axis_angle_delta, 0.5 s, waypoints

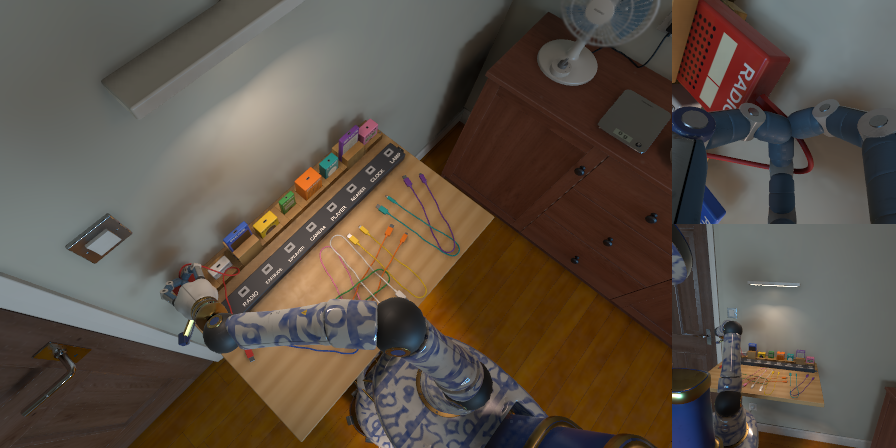R 689 282 136, 82 0 -58, 58 0 82, 0, tips 0 -3 130, 7 7 134, -10 3 135. Base. Camera 263 213 1052, 26 -29 -92, -73 -68 0

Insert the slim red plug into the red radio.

position: -0.1 0.0 0.2; rotation: 0.57 0.82 0.06 0.5; gripper: 2.4; thumb: 0.0 1.4 -1.3; index: -2.7 -1.9 -3.0; middle: 2.9 -1.5 -3.1
base: 0.0 0.0 0.0
